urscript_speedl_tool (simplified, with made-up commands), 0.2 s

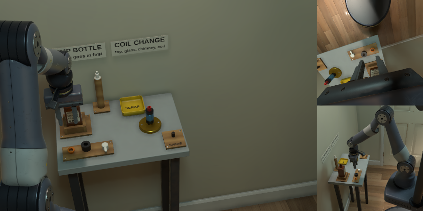R -305 1081 1141, 0 100 0, -99 0 -16, 35. Base. Camera 1245, -1 67 74, 100 2 0

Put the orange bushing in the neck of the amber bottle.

speedl(in_tool([-0.024, 0.044, 0.171, 0.00, -0.01, -0.06]), a=5)
rq_move(173)
set_base([0.000, 0.000, 0.00])
